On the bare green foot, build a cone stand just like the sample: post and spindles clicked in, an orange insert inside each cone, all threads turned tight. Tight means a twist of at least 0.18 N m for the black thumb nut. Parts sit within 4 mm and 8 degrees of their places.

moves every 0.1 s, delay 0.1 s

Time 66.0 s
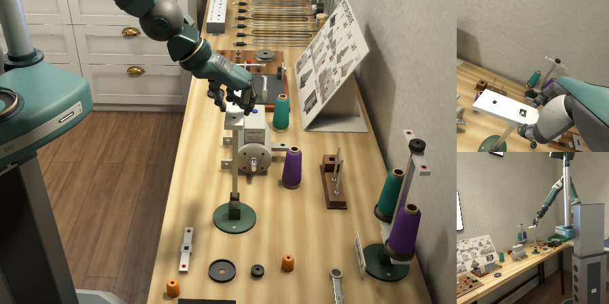C537 R504633465507597522596500472018t516524624i516571625m506545563e410520456

hold
R501500500
hold
R501501501
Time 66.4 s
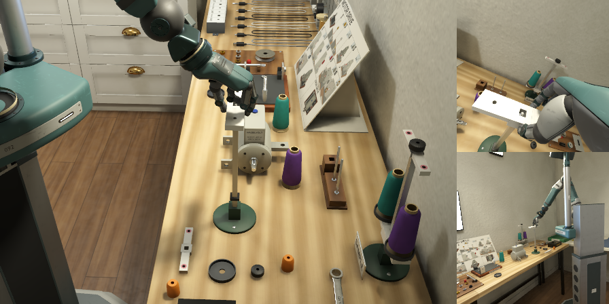C537 R504633465507597522596500473018t516524624i516570625m506545563e410520456

R500503501
R500505500
R500504499
hold
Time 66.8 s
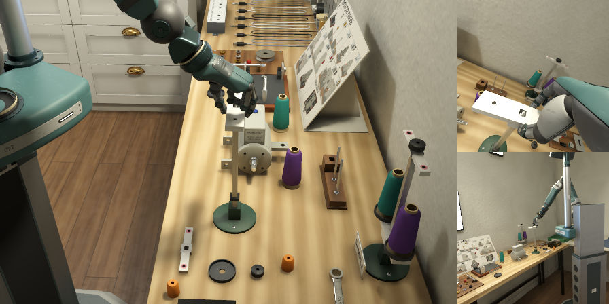C537 R504634465506597522596500473019t516524624i516570625m506545563e411520456

hold
R499508500
R499518500
R500528499
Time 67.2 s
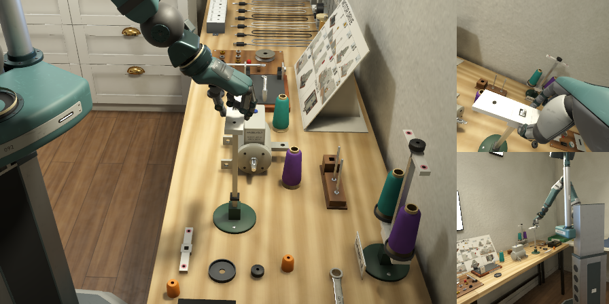C537 R504638465507597522596500473018t516524624i516570625m506545563e414521457

R500534499
R500540500
R500544500
R500546500
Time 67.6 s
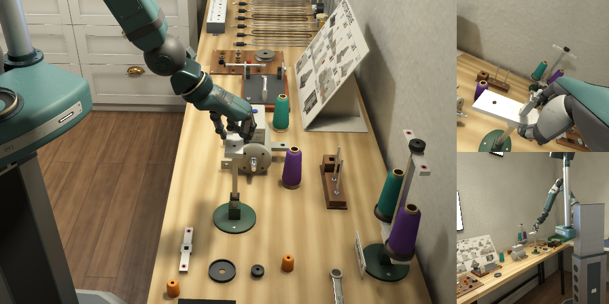C537 R504654465506597522596500473018t516524624i516570625m506545563e428528457

R500547499
R499547499500500499500
R500546499
R500544500
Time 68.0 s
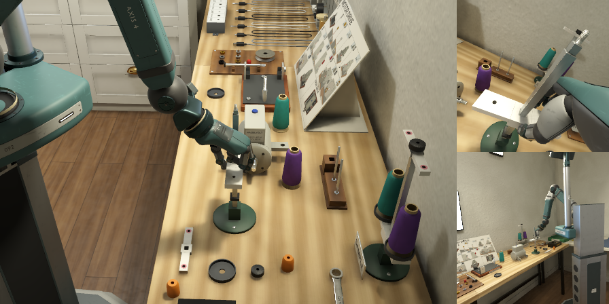C537 R504677465507597522596500473018t516524624i516570625m506545563e445541457

R499540500
R499530499
R500518499
R500508500
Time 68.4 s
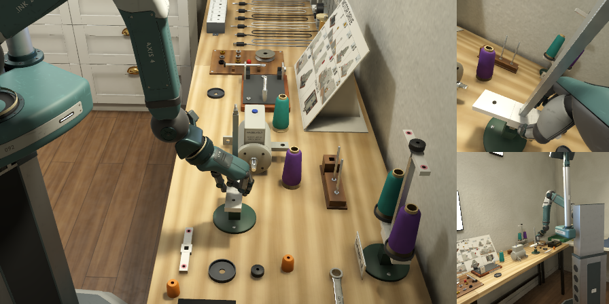C537 R504688465507597522596499473018t516524624i516570625m506545563e454551457

hold
hold
Rt501515496i501485496
Rt500505499i500495499
Rt500499500i500501500
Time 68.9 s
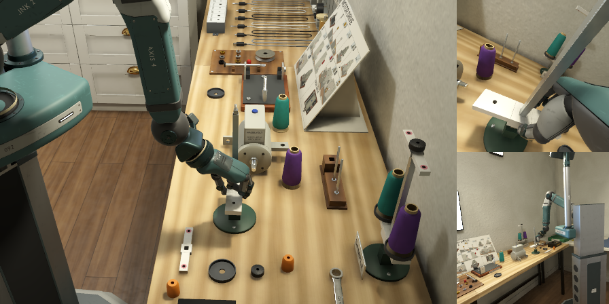C537 R504688465507597522596499473020t516523624i515571625m506545563e454552457

Rt500497500i501503500
Rt500495500i501505500
Rt500492500i500507500m500499505
Rt500494500i500504500m500498507
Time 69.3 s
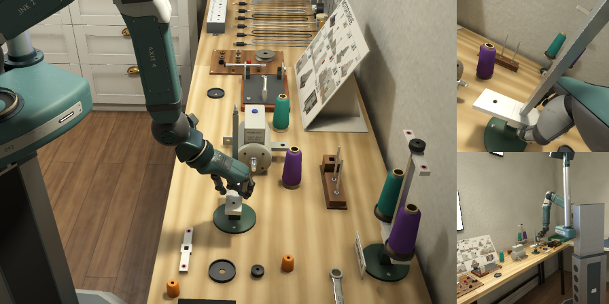C537 R504689465507597522596499473027t516519624i516576625m506544564e454552457

Rt500497500m500498508
R500498499m500500506
R499489497m500501504
R498480495500501500500m500501503
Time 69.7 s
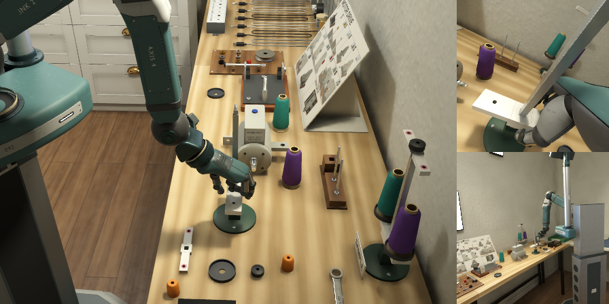C537 R504687465507597522596499472030t515516624i516578625m506543572e453550457

R498477495i499500500
R498480495500501500500
R499488497
hold
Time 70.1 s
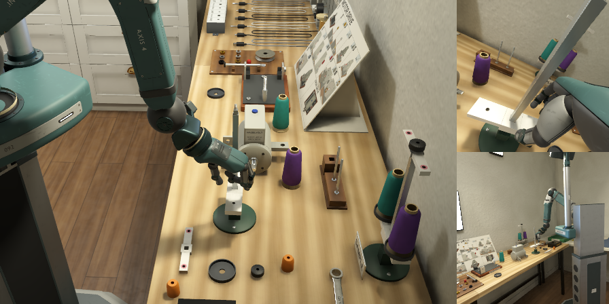C537 R504679463508597522596499471030t515516624i515578625m506543574e448544456

hold
hold
R499486499501501497500t499512500i500488500
R499471497502503494500
R498458494502504491500t500512500i501488500
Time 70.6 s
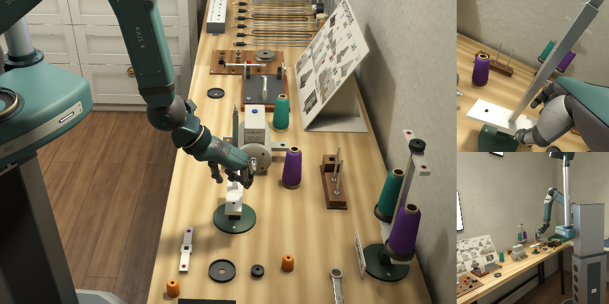C537 R504675463511597523595497470022t515521625i515572625m506543574e444540456

R498452491502504489500t501504499i501495499
R502451487502505490500t500502500i500497500
R508453485502506493500t500504499i500495499m500500499
R520459490502504496500t501512497i501488497m500500497
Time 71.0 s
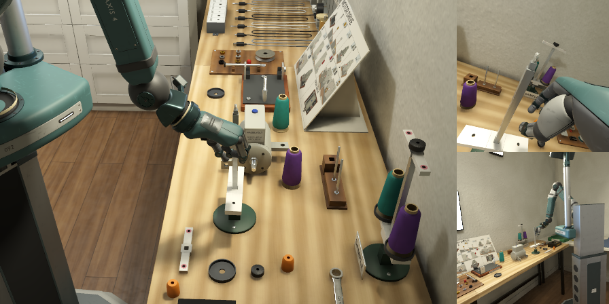C537 R505655458526593524591484463011t515528624i516565625m506543574e429528454

R532466498502502497500t500503499i500498499m499500500
R541475509502499499500t500497501i500504501m500500501
R545482518502497500500i499507502m500500502
R545490524502496500500
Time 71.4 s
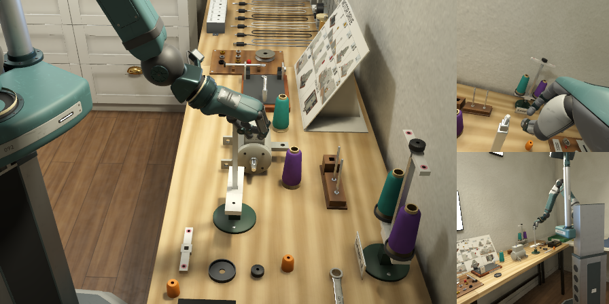C537 R519641460529592527590483461006t515532624i516561624m506543574e427527455

R544496527502496500500
R543503529502496501500
R542508531502496502500
R541513531502496502500
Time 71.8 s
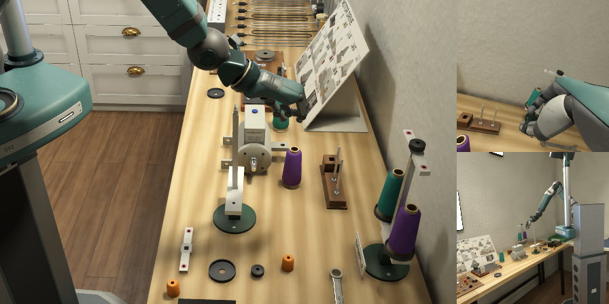C537 R537641472526592531593486466009t515530624i515563625m506543574e438535459

R539518531502496501500
R537523530502497501500
R535527528501497502500
R532532527501497502500
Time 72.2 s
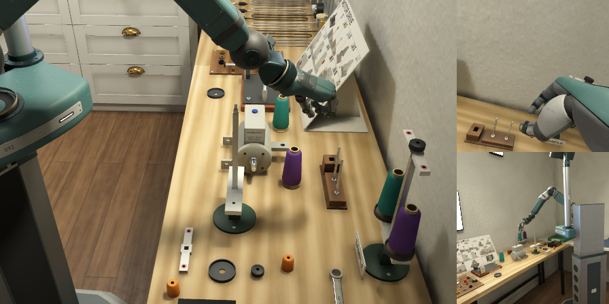C537 R554649485521592534595489470009t515529624i515563625m506543574e451548465

R530536525502498502500
R526541522502499504500
R521543517501499505500
R513538511500500504500
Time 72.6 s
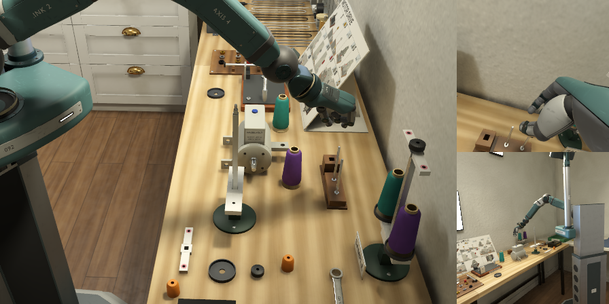C537 R566666496513592536596496473009t515529624i515563625m506543574e462567470

R506530506500500504500
R502517502
hold
hold
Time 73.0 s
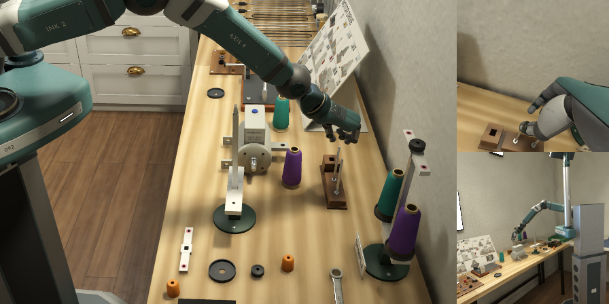C537 R568675498510593536596500473009t515529624i515563625m506543574e464574471

hold
R500510499
R501520499
R500523499
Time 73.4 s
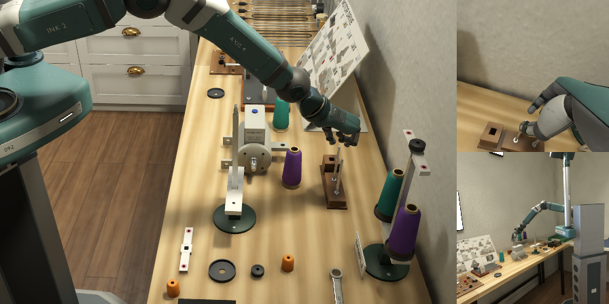C537 R568679498510593536596500473009t515529624i515563625m506543574e465577471

R500518499
R500510499
hold
hold
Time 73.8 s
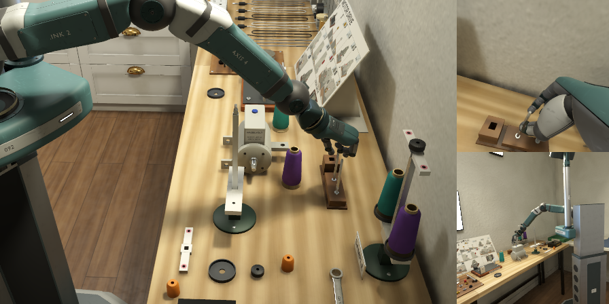C537 R568684498510593536596500473009t515529624i515563625m506543574e466581471

Rt500505500i500496500
hold
Rt500505500i500496500
Rt500504500i501496500
